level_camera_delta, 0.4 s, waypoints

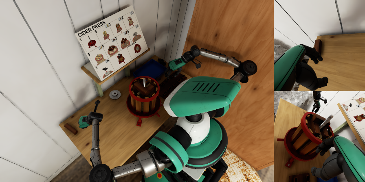R 225 861 772, -13 99 0, -96 -12 -26, 39, tips 15 19 125, 24 73 125, 6 74 126, -10 41 66, -22 39 60. L -335 1043 514, 5 99 14, 99 -3 -12, 46, tips 15 -16 124, 24 -77 125, 6 -77 125, -10 -40 66, -22 -39 60. Base. Camera 1168, -1 80 60, 100 1 0

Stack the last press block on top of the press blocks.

R509504507499503500501t500499500i500501501m500501500r500500500l500500500 L439523502505448497499t500500500i500500499m500501500r500500500l500500500 B500500500
